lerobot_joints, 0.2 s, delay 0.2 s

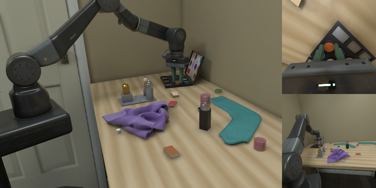R joints 6 65 47 0 68 -20, 736 -137 29, 0 -1 -100, -24 97 0, 31. Torso joints 429. Base. Camera -64 -1005 391, 52 79 -34, 82 -57 -8
{"j1.pos": 6.0, "j2.pos": 65.2, "j3.pos": 46.9, "j4.pos": -0.3, "j5.pos": 67.8, "j6.pos": -19.6, "grip.pos": 28, "t1.pos": 429.1, "forward.pos": 0.0, "left.pos": 0.0, "turn_left.pos": 0.0}

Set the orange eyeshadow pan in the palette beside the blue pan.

{"j1.pos": 6.0, "j2.pos": 65.6, "j3.pos": 47.0, "j4.pos": -0.4, "j5.pos": 67.3, "j6.pos": -19.6, "grip.pos": 42, "t1.pos": 429.1, "forward.pos": 0.1, "left.pos": 0.2, "turn_left.pos": 0.0}
